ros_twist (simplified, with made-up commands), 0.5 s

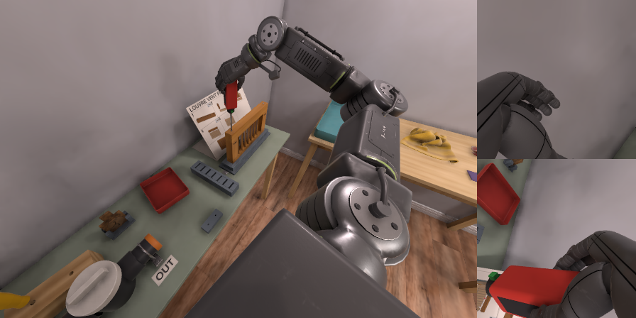R 518 -411 1199, 50 -25 -83, 38 92 -5, 35, tips 14 13 105, 15 61 105, 2 61 105, -11 61 102, -23 60 92. L 517 349 1214, 14 -1 -99, -99 9 -14, 63, tips 13 -2 104, 18 -77 105, 4 -77 105, -11 -77 102, -23 -76 91. Base. Head -44 47. Camera 109 -55 1438, 49 -47 -74, -70 -72 0

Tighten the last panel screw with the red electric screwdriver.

right_twist: {linear: {x: 0.000, y: -0.001, z: 0.000}, angular: {x: 0.00, y: 0.00, z: 0.00}}
right_gripper: {position: 0.020}
right_thumb: {thumb_x: 0.000, thumb_y: 0.000, thumb_z: 0.000}
right_index: {index_x: 0.000, index_y: 0.000, index_z: 0.000}
right_middle: {middle_x: 0.000, middle_y: 0.000, middle_z: 0.000}
right_ring: {ring_x: 0.000, ring_y: 0.000, ring_z: 0.000}
right_little: {little_x: 0.000, little_y: 0.000, little_z: 0.000}
left_twist: {linear: {x: 0.000, y: 0.000, z: 0.000}, angular: {x: 0.00, y: 0.00, z: 0.00}}
left_gripper: {position: 0.063}
left_thumb: {thumb_x: 0.000, thumb_y: 0.000, thumb_z: 0.000}
left_index: {index_x: 0.000, index_y: 0.000, index_z: 0.000}
left_middle: {middle_x: 0.000, middle_y: 0.000, middle_z: 0.000}
left_ring: {ring_x: 0.000, ring_y: 0.000, ring_z: 0.000}
left_little: {little_x: 0.000, little_y: 0.000, little_z: 0.000}
cmd_vel: {linear: {x: 0.000, y: 0.000}, angular: {z: 0.000}}
head: {pan: 0.00, tilt: 0.00}
